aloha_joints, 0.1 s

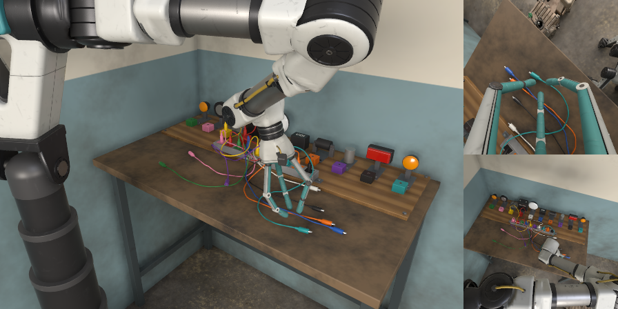R joints 77 109 -127 137 42 -70 -30, 176 -554 64, -9 -28 -96, 27 92 -29, 26, tips 0 -19 199, 17 10 200, -17 9 199. Torso joints 460. Base. Camera -589 -516 608, 88 13 -46, 14 -99 -1
[1.351, 1.902, -2.212, 2.385, 0.741, -1.220, -0.530, 0.15, 0.000, -0.019, 0.199, 0.017, 0.010, 0.200, -0.017, 0.009, 0.199, 0.460, 0.000, 0.000, 0.000]

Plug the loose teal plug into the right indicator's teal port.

[1.327, 1.882, -2.218, 2.369, 0.728, -1.195, -0.502, 0.15, 0.000, -0.020, 0.200, 0.017, 0.010, 0.199, -0.017, 0.009, 0.199, 0.460, 0.000, 0.000, 0.000]
